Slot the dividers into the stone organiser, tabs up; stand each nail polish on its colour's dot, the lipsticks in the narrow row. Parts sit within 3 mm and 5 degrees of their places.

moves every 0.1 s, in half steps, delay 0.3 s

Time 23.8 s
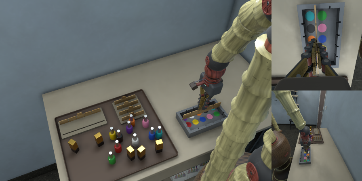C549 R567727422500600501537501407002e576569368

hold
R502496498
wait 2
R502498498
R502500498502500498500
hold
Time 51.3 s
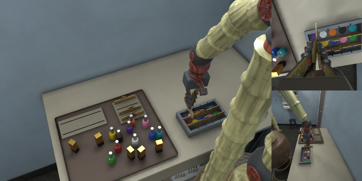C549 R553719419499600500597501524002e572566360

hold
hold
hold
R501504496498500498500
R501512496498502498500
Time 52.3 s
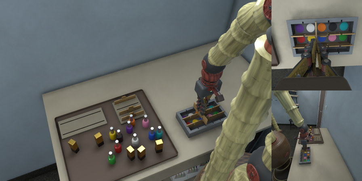C549 R564726416501600500593499537002e574568363

R508502502
R507502497
R503502495
R499500494
R497500497
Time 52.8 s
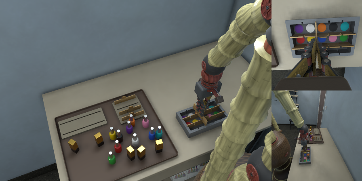C549 R564727416501600499593500536002e574569365

R498502498
R502502498
hold
hold
R502496498
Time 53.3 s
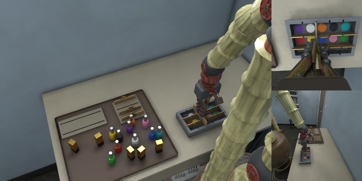C549 R564728416501600500593499537002e574569365

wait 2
R502500498
R502506498
R502512498
R502516498
R500516498
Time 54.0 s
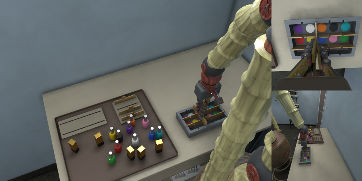C549 R564729416501600500593499537002e574570365

R500514498
R500510498
R502506498
hold
hold
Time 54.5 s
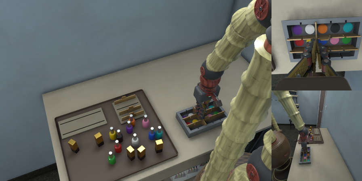C549 R564733416501600500593499537002e573572369

R502500498
hold
hold
R502500498498500500510
R502500498498500500507
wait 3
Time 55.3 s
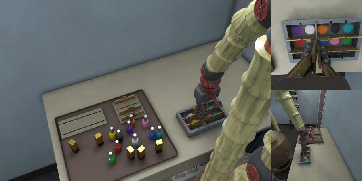C549 R564734416501600500593499537002e573573369

hold
R501498496
hold
hold
hold
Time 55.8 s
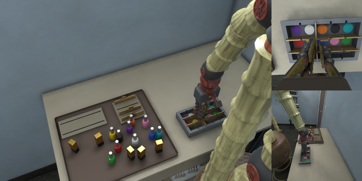C549 R564734416501600500593499537013e573573370

R500480498
R497462497500502500500
R471442502502512500500
R440440503500524500500
R408452508500540500500
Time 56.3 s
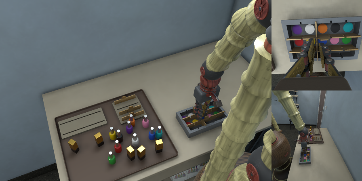C549 R564732416501600499593499537013e573572369

R392474509500556500497
R385488509500568502500
R387492510502574502500
R392494509502576502500
R394496507502578502500
